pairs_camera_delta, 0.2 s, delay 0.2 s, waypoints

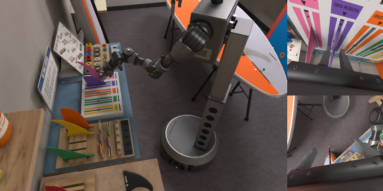R 208 -553 1335, 1 69 73, -46 65 -60, 110. L -301 -122 1514, -60 62 51, 17 72 -68, 26. Base. Camera 1105, -1 -68 -73

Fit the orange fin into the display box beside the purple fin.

R: position x=+1 y=+0 z=+0 rotation rx=+0.0 ry=+0.0 rz=+0.0 | L: position x=+20 y=-6 z=-38 rotation rx=+0.0 ry=+0.2 rz=-0.4 | base forward=+0 left=+0 turn_left=+0.0
